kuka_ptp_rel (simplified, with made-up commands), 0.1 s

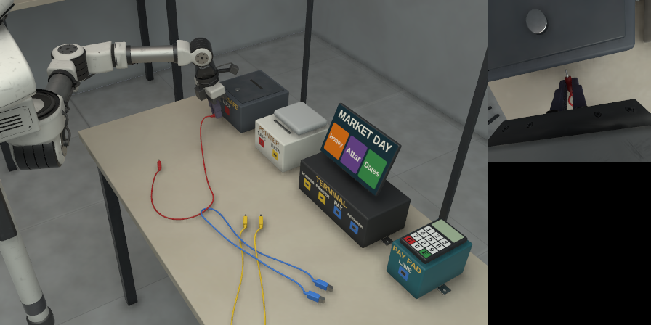R joints -67 92 92 90 92 78 156, 802 203 52, 19 -1 -98, 0 -100 1, 11. Torso joints 607. Base. Camera 102 -1110 1006, 41 67 -61, 85 -52 0

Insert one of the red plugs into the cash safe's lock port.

PTP_REL {A1 0.70, A2 -0.23, A3 -0.03, A4 -1.54, A5 -0.14, A6 -0.22, A7 0.86}
GRIP(0.5)
